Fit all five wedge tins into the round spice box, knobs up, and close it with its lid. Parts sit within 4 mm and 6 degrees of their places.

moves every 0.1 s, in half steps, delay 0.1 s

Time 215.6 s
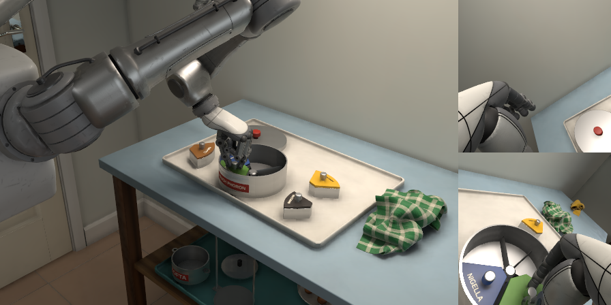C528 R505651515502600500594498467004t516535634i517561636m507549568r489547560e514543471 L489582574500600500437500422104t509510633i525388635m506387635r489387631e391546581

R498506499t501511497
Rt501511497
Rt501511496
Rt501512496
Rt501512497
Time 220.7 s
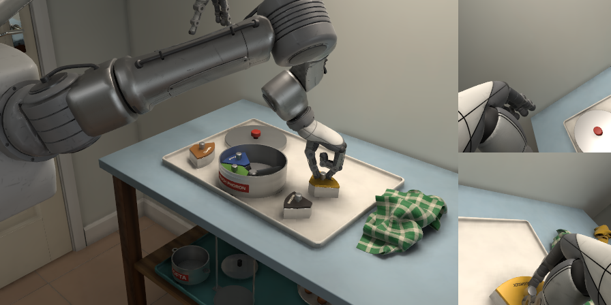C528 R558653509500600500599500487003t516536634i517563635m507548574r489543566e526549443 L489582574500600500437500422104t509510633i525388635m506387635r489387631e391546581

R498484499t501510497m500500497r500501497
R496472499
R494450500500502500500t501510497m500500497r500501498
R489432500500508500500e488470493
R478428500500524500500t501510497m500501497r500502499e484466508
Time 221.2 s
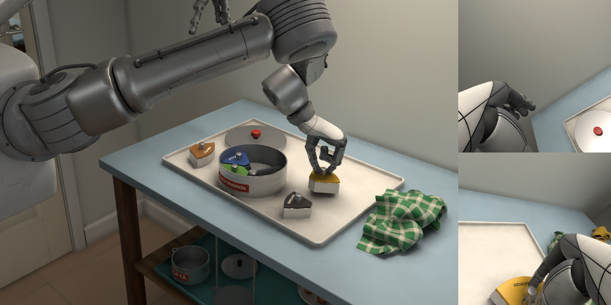C528 R558648509500600500599500486003t516536634i517563635m507548570r489544562e525546441 L489582574500600500437500422104t509510633i525388635m506387635r489387631e391546581

R468436500500540500500
R460456503500552500500
R455476504498558499500
R452492502497562501500
R452496500497562501500
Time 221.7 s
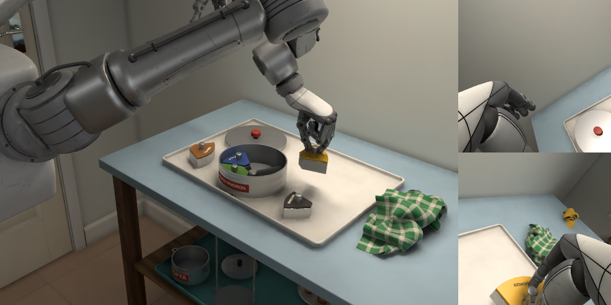C528 R550635509500600501588500453003t516536634i517563635m507549567r489546561e522540446 L489582574500600500437500422104t509510633i525388635m506387635r489387631e391546581

R452498500500560500500
R452498502500560500500
R452500502500560500500e494516547
R452500500497562501500
R454500501497562501500
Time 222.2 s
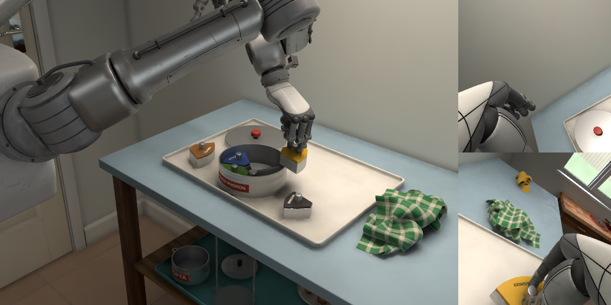C528 R539635509500600501552500415003t516536634i517563635m507549567r489546561e520542457 L489582573500600500437500422104t509510633i525388635m506387635r489387631e391546581

R454500503499560502500
R452498500500560500500
R452498500500560500500
R452498500500560500500
R456500502499558502500e504516506
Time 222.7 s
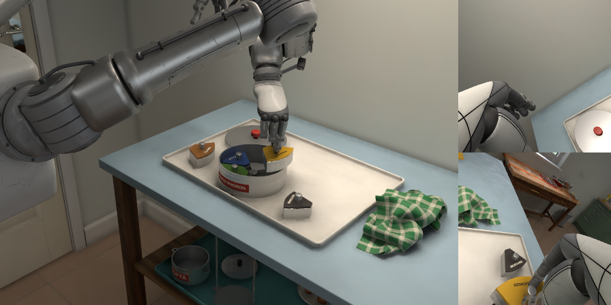C528 R527635510501600500501500400003t516536634i517563635m507549567r489546561e520546461 L489582574500600500437500422104t509510633i525388635m506387635r489387631e391546581

R465500501499546502500
R474500500500532500500
R486498498500516500500
hold
R496498499
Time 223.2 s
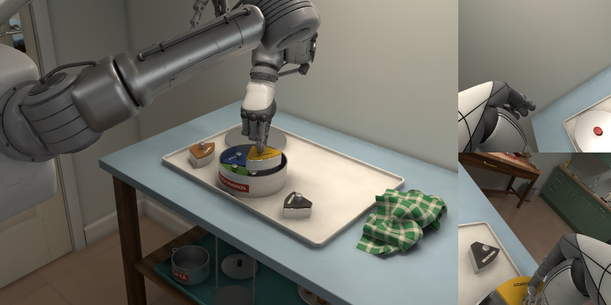C528 R520635510501600500467500406003t516536634i517563635m507549567r489546561e521548461 L489582574500600500437500422104t509510633i525388635m506387635r489387631e391546581

hold
hold
hold
R497502503497498501500
R498508506495498502500
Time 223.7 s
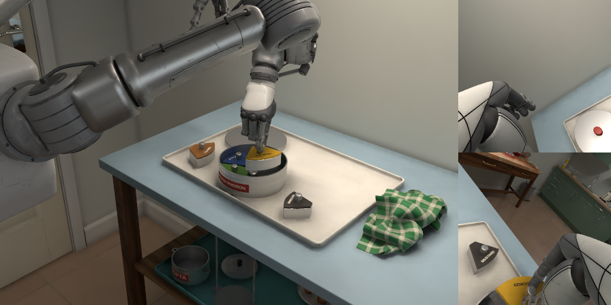C528 R520635510500600500467500406003t516536634i517563635m507549567r489546561e521548461 L489582574500600500437500422104t509510633i525388635m506387635r489387631e391546581

R499522504
R498532499
R498540495
R498542495
R499540497
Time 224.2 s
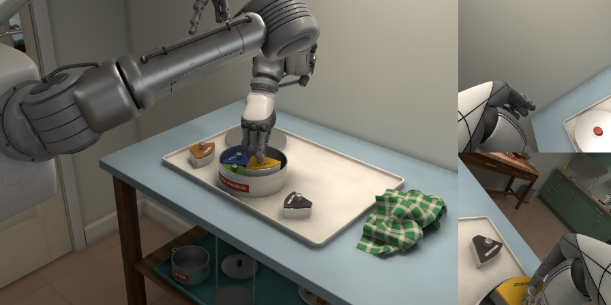C528 R520643510499600497468497405003t516536634i517563635m507549567r489546561e522552464 L489582574500600500437500422104t509510633i525388635m506387635r489387631e391546581

R498536499
R496528499
R496520499
R498510499
R498506499
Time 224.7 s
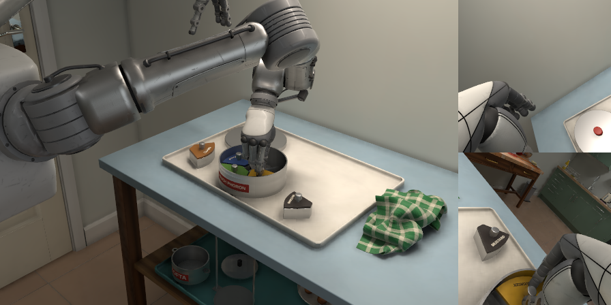C528 R520651510499600497468497405003t516536634i517563635m507549567r489546561e523558465 L489582574500600500437500422104t509510633i525388635m506387635r489387631e391546581

hold
hold
hold
R496498499t501505499i501495499
Rt500499500i500499500
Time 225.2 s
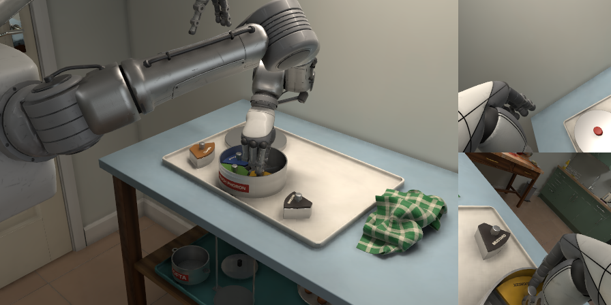C528 R520652510499600497468497405004t516536634i517563635m507549567r489546561e523558466 L489582574500600500437500422104t509510633i525388635m506387635r489387631e391546581

Ri500500499
R497496501i500501500
R497484501t500499500i500501500
R498470499i500501500e494484504
R500456496500496500500t499495500i499505500m500500501
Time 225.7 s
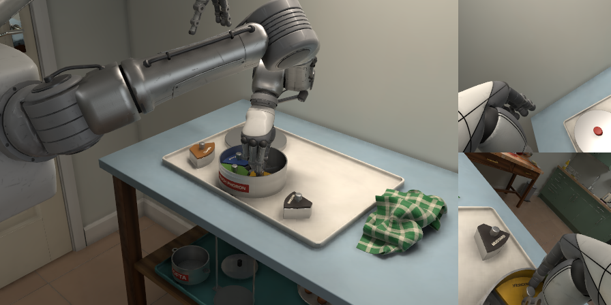C528 R520650510499600497468497405007t516534634i517565636m507549567r489546561e523558466 L489582574500600500437500422104t509510633i525388635m506387635r489387631e391546581

R504450489500490500500t499493500i499509500m500500502r500498505
R517460474501476498500m500498507r500497507
R528476462501462498500m500497507r500498507
R537490450500452500500m500499507r500500505
R541494447502450501500m499501504r500500503
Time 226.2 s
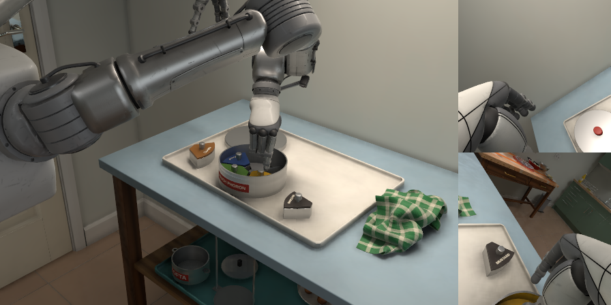C528 R525642504500600498487498401017t515527634i516574636m507546575r489543568e522550460 L489582573500600500437500422104t509510633i525388635m506387635r489387631e391546581

R541498446502448501500m499501504r500500502
R541500446501446498500e503480456
R541508446501446498500m500500502r500500501
R538514448500450500500e509500445
R530514458500462500500m500500501e514516450
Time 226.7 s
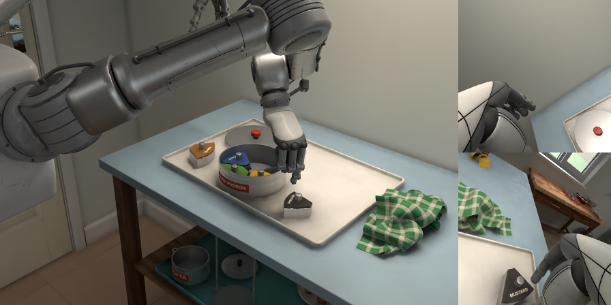C528 R536643490500600500534500406017t515527634i516575636m507547579r489543571e524545446 L489582574500600500437500422104t509510633i525388635m506387635r489387631e391546581

R520510471501474498500e510514465
R510504487501486498500e505508487
hold
hold
hold
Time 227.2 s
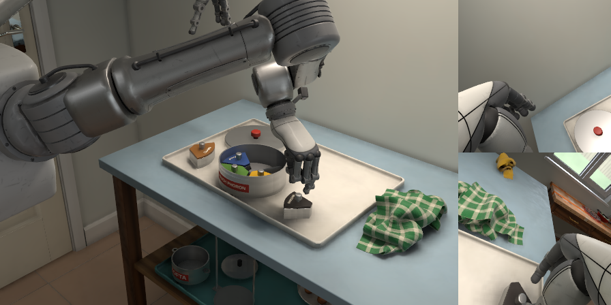C528 R540645485500600500549500413017t515527634i516575636m507547580r489543571e526547438 L489582574500600500437500422104t509510633i525388635m506387635r489387631e391546581

R498512499t500501500i500498500
R498528499t501504500i500494500
R496534499
R496530499t500504501i500494500
R498518499t500503501i500494500
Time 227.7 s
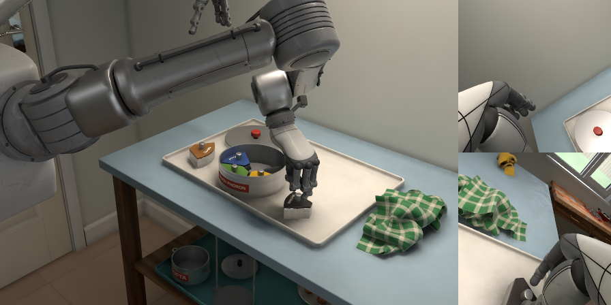C528 R540651485500600500549500413011t515530634i516569636m507547580r489543571e526549439 L489582574500600500437500422104t509510633i525388635m506387635r489387631e391546581

R498508499t501504500i501494500
R496502500t501506500i501494500
Rt501506500i501494500
Rt500502499i500496499
R498498499t500506498i501492497m500500499r500500499
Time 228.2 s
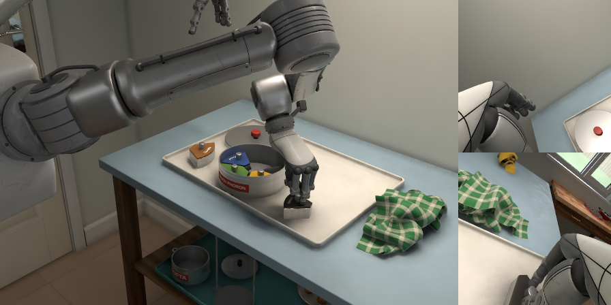C528 R540653485500600500549500413004t516535635i517564637m507547580r489543571e527551440 L489582573500600500437500422104t509510633i525388635m506387635r489387631e391546581

Rt501510496i502488495m500500496r500500497
Rt501513496
R498494499t501512496m500500497r500500497
R498486499t501512496m500500497r500500497
R497472501t501511497m500500497r500500497
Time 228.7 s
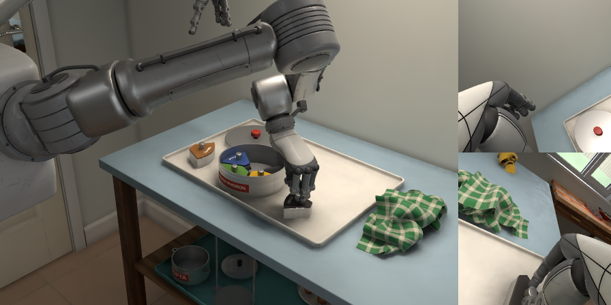C528 R541653485500600500549500413003t516535634i517562635m507547576r489544568e527551440 L489582574500600500437500422104t509510633i525388635m506387635r489387631e391546581

R495452502500502500500t501511497m500500497r500500497
R495432502500510500500t501511497m500500497r500501497
R494428510500524500500t501511497m500500497r500501497
R491436516498540499500t501511497m500500497r500501497
R488458523498552499500t501511497m500500497e496500537
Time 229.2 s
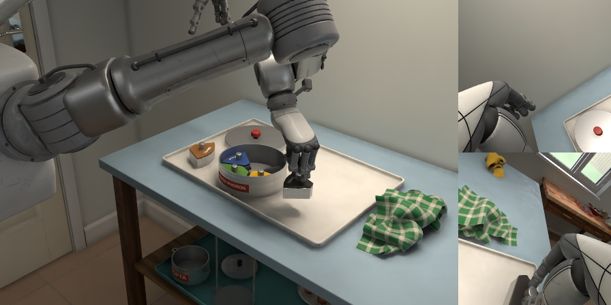C528 R540639487500600501538501408003t516535634i517562635m507547571r489545563e525546437 L489582573500600500437500422104t509510633i525388635m506387635r489387631e391546581

R490478526500558500500t501511497m500501497r500501498e498508542
R490492526500558500500t501511497r500502499
R488496523500558500500t501511497
R487498523500558500500t501511497
R488498525500558500500t501511497
